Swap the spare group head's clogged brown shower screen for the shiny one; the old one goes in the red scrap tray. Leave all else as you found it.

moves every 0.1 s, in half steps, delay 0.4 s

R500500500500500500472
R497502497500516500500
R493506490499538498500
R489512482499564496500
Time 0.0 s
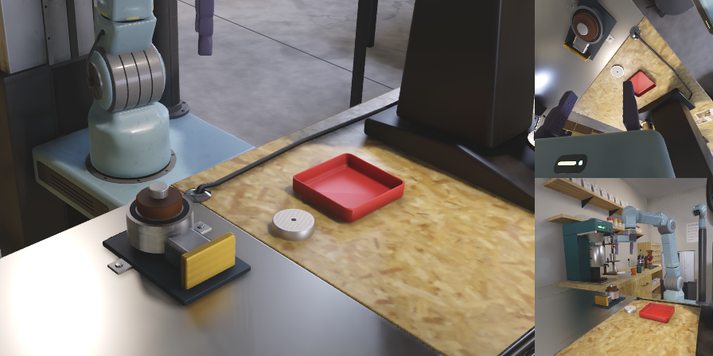C531 R484606516497600496490503599072e454564593

R485518477497586497500
R484520473497598497500
R483518472499604496500
R483518472499606496500
R483520472499604498500
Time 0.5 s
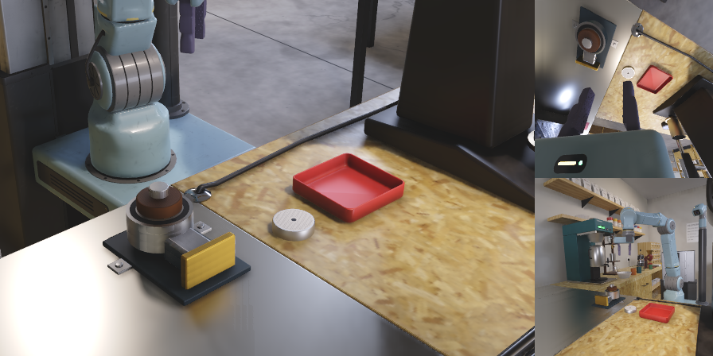C531 R482609512498600496535504594044e455564591

R482522474499606498500
R482524474497606497500
R484522473497606497500
R484522473499608496500
R483524472499606498500
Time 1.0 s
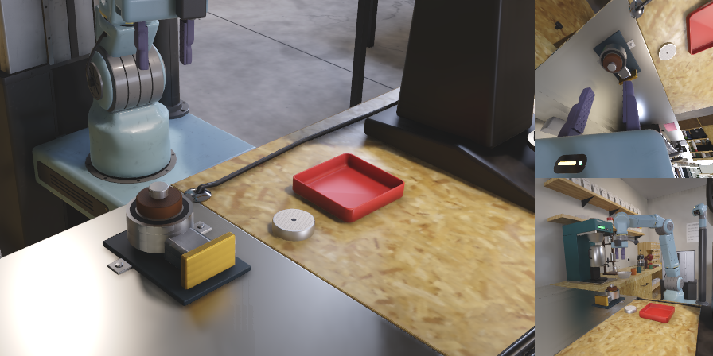C531 R477614505498600498597502523044e457566585

R483524476499606498500
R485526475499606498500
R485528475499606498500
R485530475499606498500
R485530477499604498500
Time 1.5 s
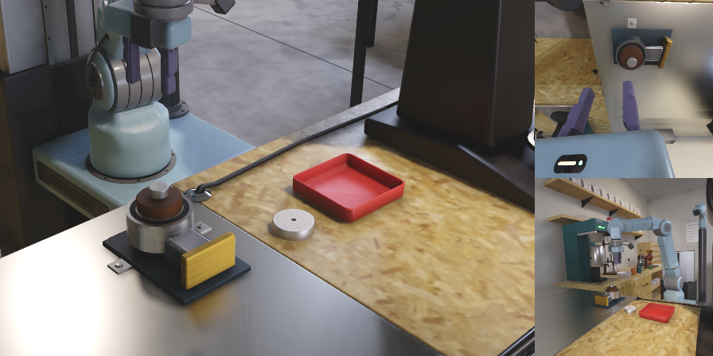C531 R473620498498600498578500437044e460568580

R485534477499606498500
R488536481499604498500
R489538482499600498500
R490540486499594498500
R493540492500576500500
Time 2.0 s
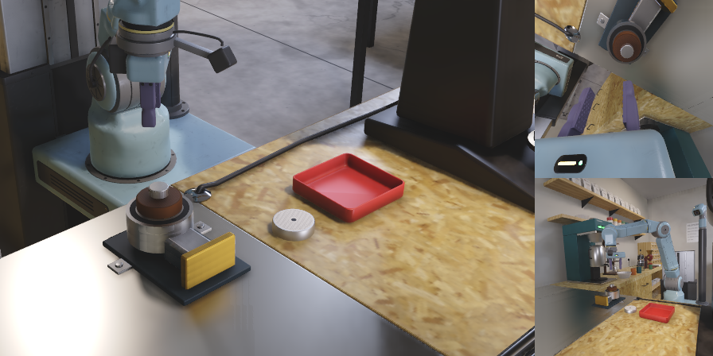C531 R469628492499600499489499401044e465571574

R496536495500560500500
R499522498500536500500
R500508500500514500500
hold
hold
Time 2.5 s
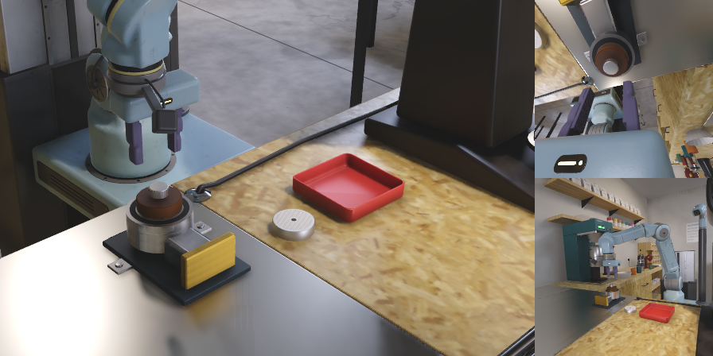C531 R466639488500600500419500442044e472575569

R502518499500500500497
R506536498500500500492
R508542500
R507534502
R505524503
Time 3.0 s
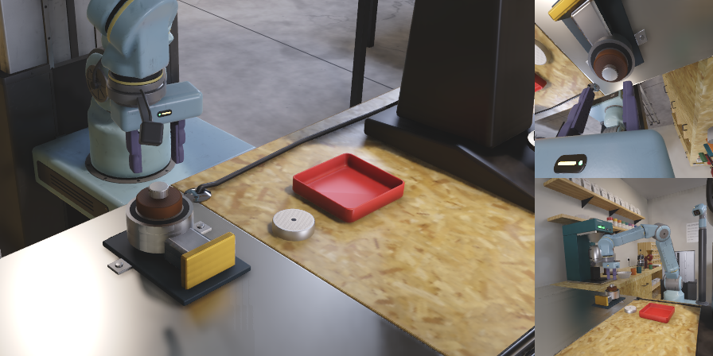C531 R466642488500600500412500452041e475576567

R505518503500500500494
R507510502
R505502503
R503500503
hold
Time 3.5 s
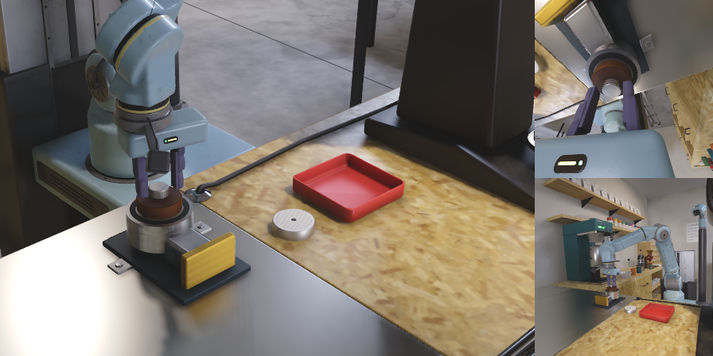C531 R468650488500600500412500452030e477578566

hold
R502500499500500500486
hold
hold
hold
R500500500
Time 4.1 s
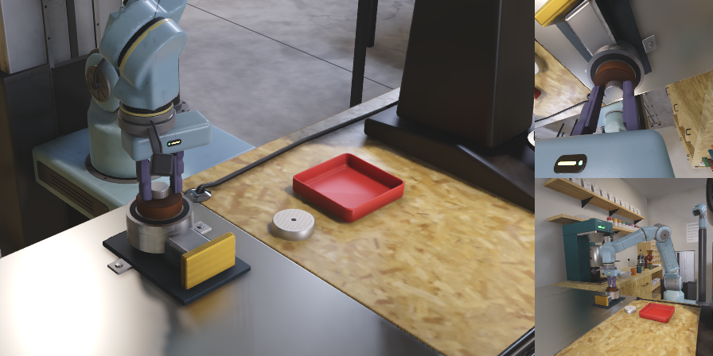C531 R469651488500600500413500452030e477578566

hold
R500500500500500500490
hold
hold
hold
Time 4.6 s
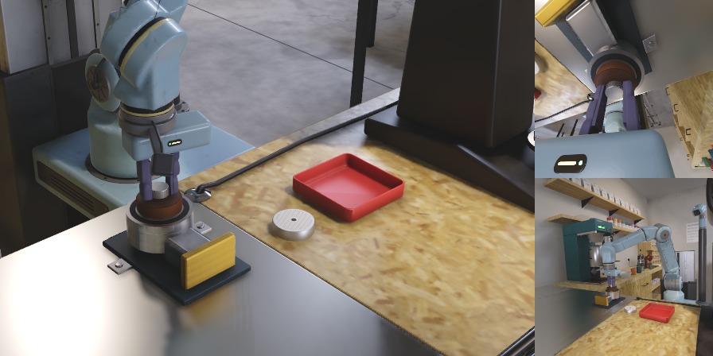C531 R469651488500600500413500452023e477578567

hold
R503500497499456498500
R507500494499412498500
R508500493502396499500
R509500495502390499500
R510500497502388499500
R510498499502386499500
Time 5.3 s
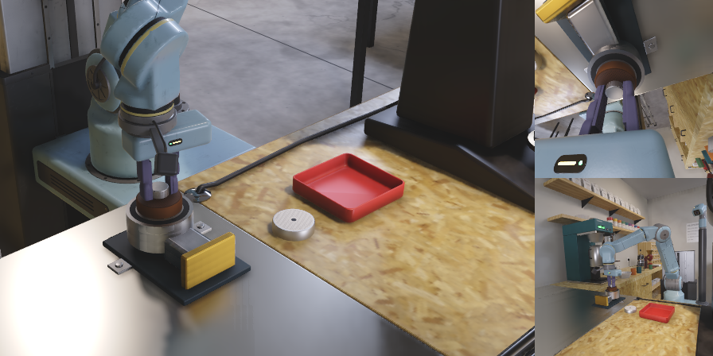C531 R469651488500600500420500440023e476577566

R511498501502388499500
R509498504502388499500
R510498505502386499500
R508498506502386499500
R506498507500390500500
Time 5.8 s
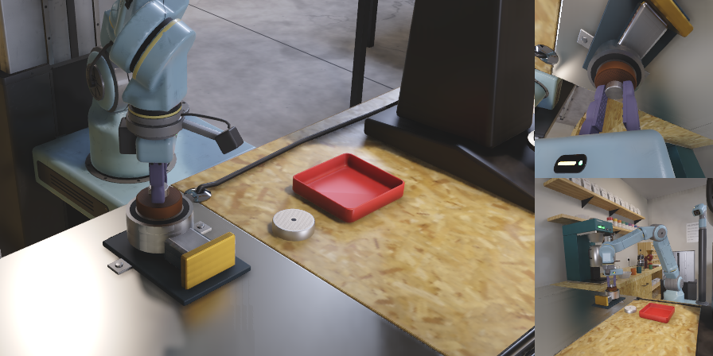C531 R472651487500600500520500402023e468575565

R505498509500390500500
R502498508500392500500
R500498508500392500500
R498498507500394500500
R496498507499394498500
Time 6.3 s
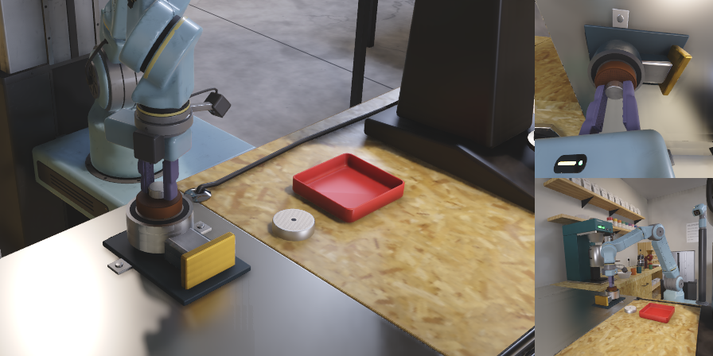C531 R474651489500600500595500469023e461574566

R495498506499394498500
R493498504499398498500
R492498502499398498500
R492498502499396498500
R492498500499398498500
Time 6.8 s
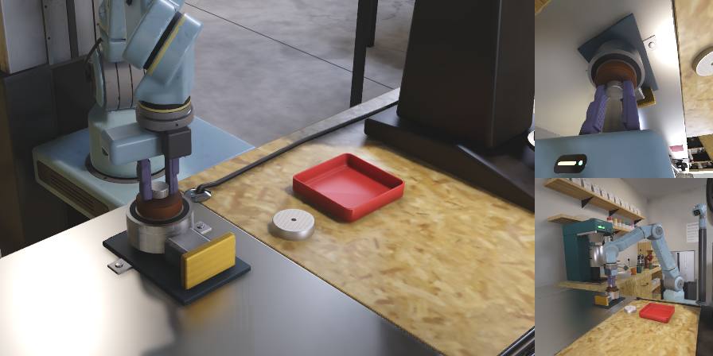C531 R474651492500600501577500564023e456572567

R491498498500398500500
R493498496500398500500
R492498494502398499500
R494498493502396499500
R496498493502402499511
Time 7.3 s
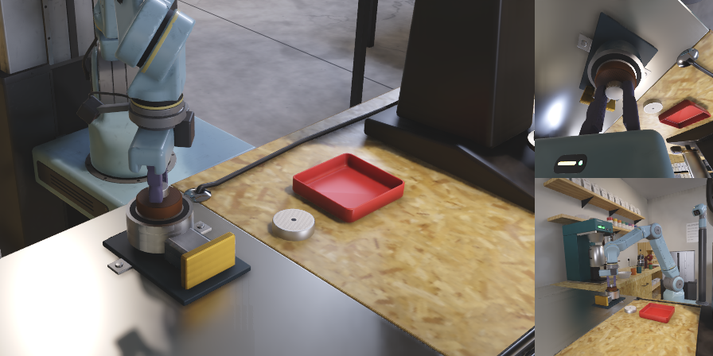C531 R471651493500600500490500600023e451572567

R498498494500442500500
R501498498500478500500
hold
R502500499501508498500
R504500505499546498500
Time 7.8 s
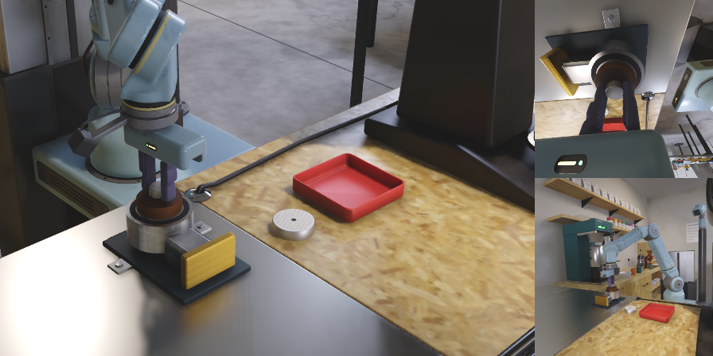C531 R469650491500600500416500554027e447572565

R503500512500584500500
R508500512500600500500
R509500508500604500500
R512500505500604500500
R515500502500604500500
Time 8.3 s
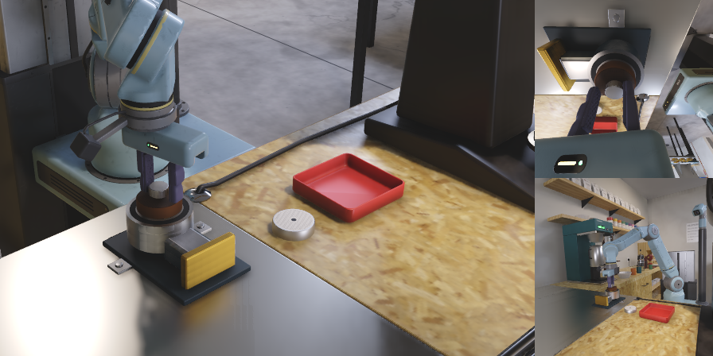C531 R469650492500600500426500568034e448572566

R515500500500604500500
R513500496501602502500
R513500494501604502500
R512500490500604500500
R509500489500602500500
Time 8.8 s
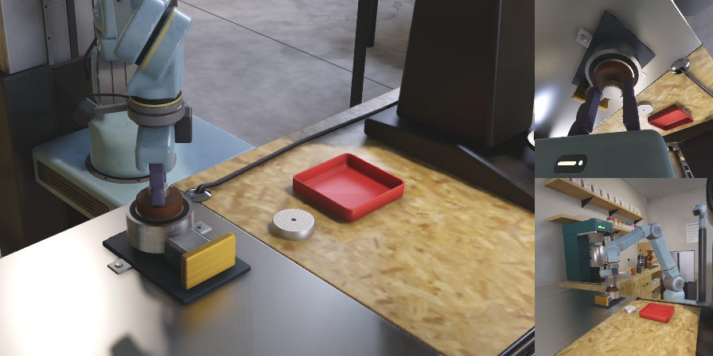C531 R472650494501600500505500600034e452571568

R507502488500604500500
R506502486500606500500
R502500485500610500500
R497500484501612502500
R496500485501614502500
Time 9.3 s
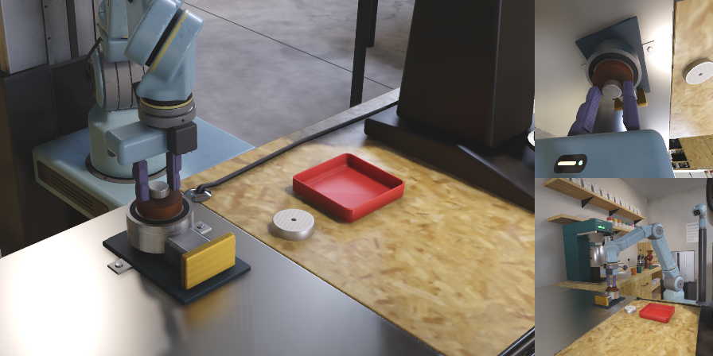C531 R475650492501600500590499544034e459573567

R492500488500610500500
R488500489500612500500
R487500491500612500500
R488500493500612500500
R485500498500614500500
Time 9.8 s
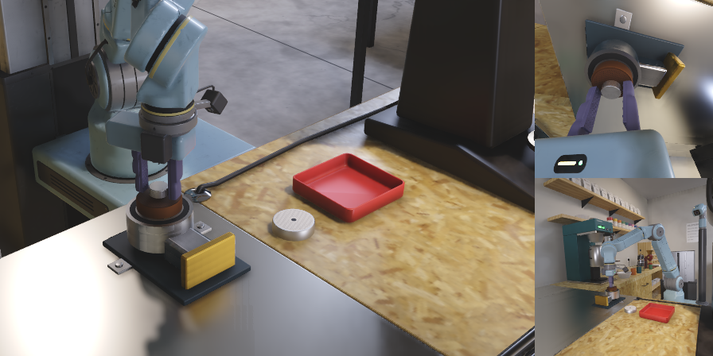C531 R475650487500600500583500444034e465575565

R484500501500614500500
R484500503500610500500
R485500506500612500500
R488500510500610500500
R491500511500596500500
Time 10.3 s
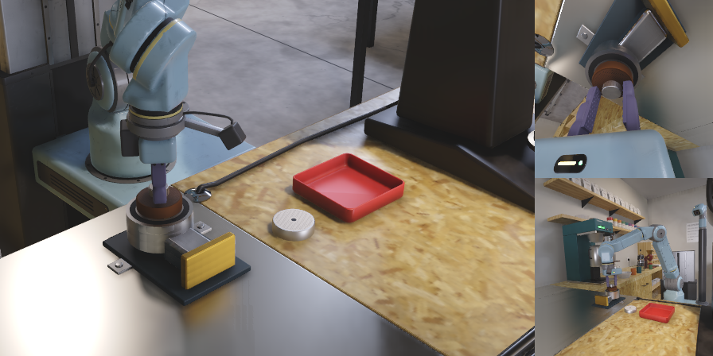C531 R471650486500600500492500400034e471577564

R495500506500556500500
R498500501
R500500500500502500500
R500500500
hold
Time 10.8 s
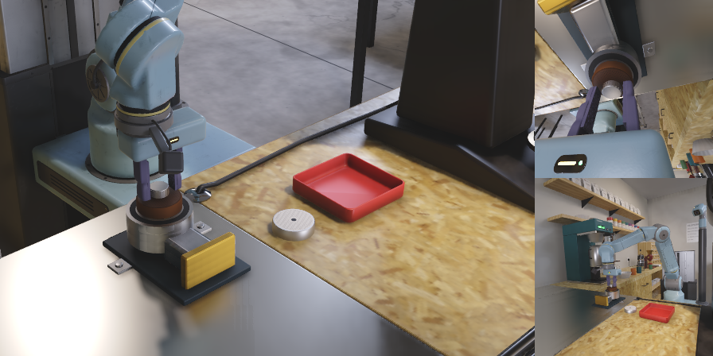C531 R468650488501600500416501445034e477578566

R500500500500498500495
R505500503
R507500504501500502482
R506500505
hold
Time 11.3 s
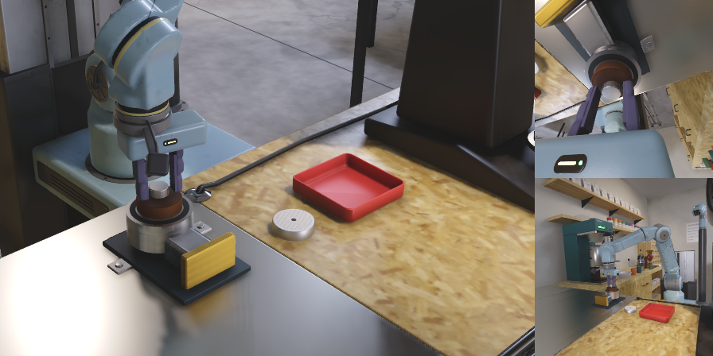C531 R468650488501600500413501451034e478578566

hold
R500500500500490500500
R503500497500452500490
R507500494500414500500
R508500493500396500500
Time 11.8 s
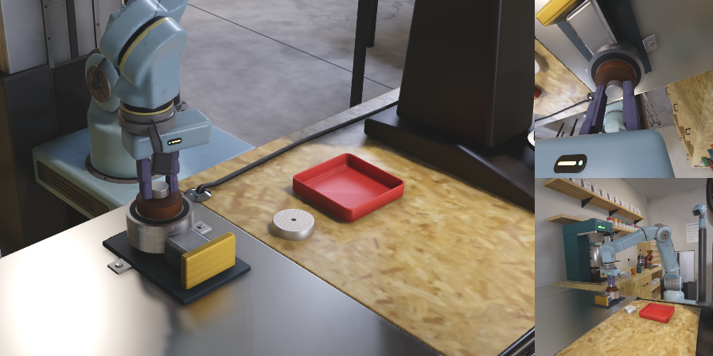C531 R469650488500600500413500451023e478578567

R509500495500390500500
R512500497502388499500
R510500499502390499500
R511500503502388499500
R509500504502388499500
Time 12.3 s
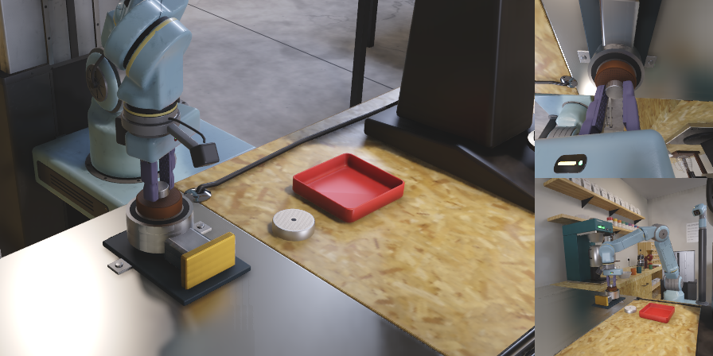C531 R471650487500600500471500404023e472576566

R510500505502388499500
R509500508502388499500
R507500508502390499500
R505500509500390500500
R503500510500392500500
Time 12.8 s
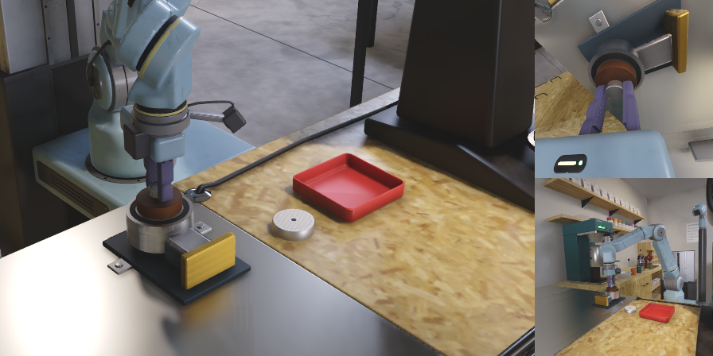C531 R474650488500600500569500428023e465575565

R500500508500394500500
R498500509500394500500
R496500507500394500500
R495500506500396500500
R493500506500398500500
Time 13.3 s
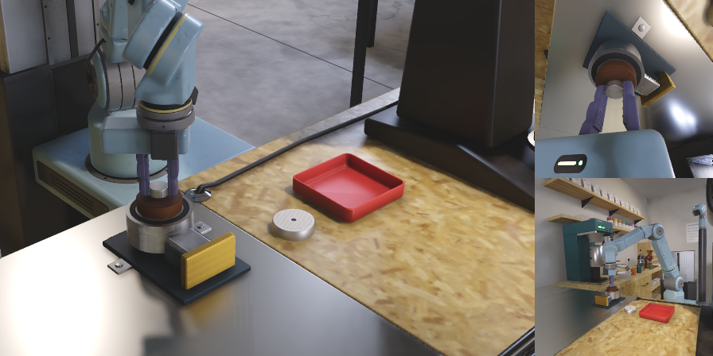C531 R474650491500600500598500521023e460573566

R493500504500396500500
R492500502502398499500
R492500500502396499500
R491500498501396498500
R493500496501398498500
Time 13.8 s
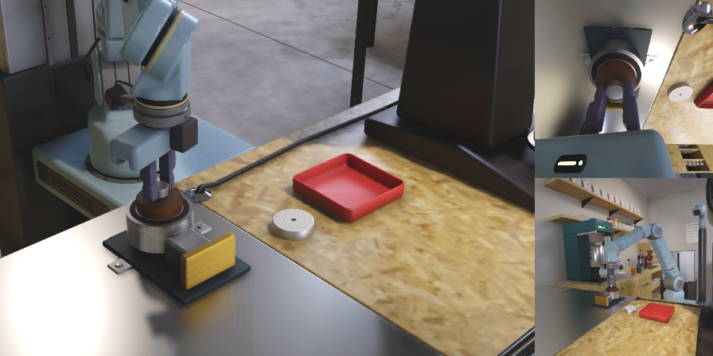C531 R472650493500600500536500593023e454572567

R493500496502396499500
R494500493500398500500
R496500493502406499511
R499500496502444499500
hold
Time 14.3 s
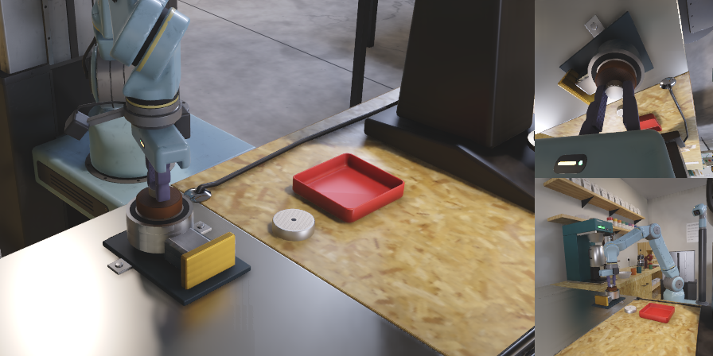C531 R470650492500600500444500583023e449572567

hold
R502500499500512500500
R503500503498548501500
R505500509498586501500
R508500512500602500500
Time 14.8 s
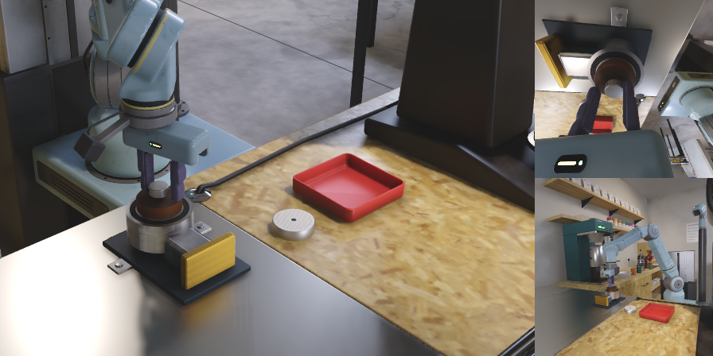C531 R469650492500600500413500550034e447572565

R509500510500604500500
R512500505500604500500
R515500502498604501500
R514500498498602501500
R513500496500602500500
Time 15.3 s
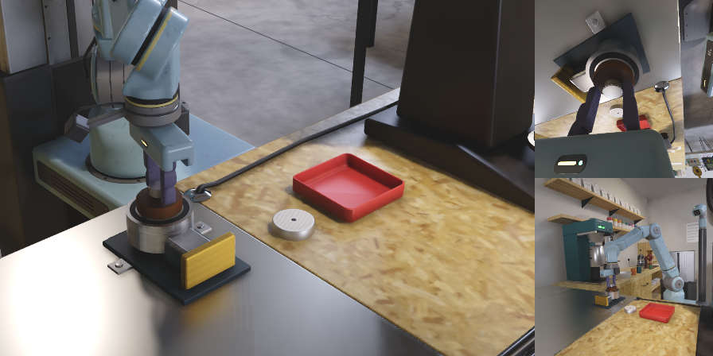C531 R470650494500600500468500595034e451571568

R511500495500604500500
R510500491500602500500
R509500489500602500500
R507502488500604500500
R504500486501606502500
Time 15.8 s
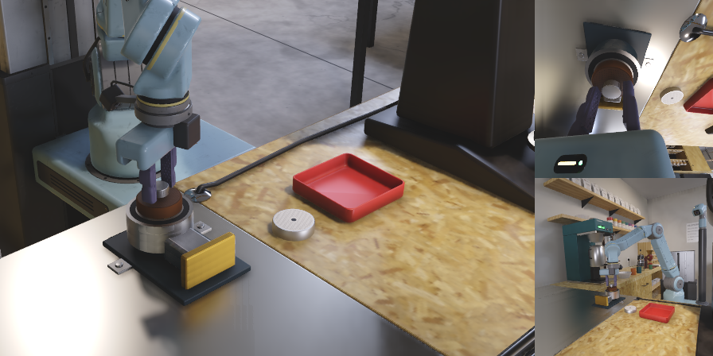C531 R474650493500600500552500585034e455572568

R502498485500606500500
R499500484500606500500
R496500487500606500500
R492502488500610500500
R488500489500614500500
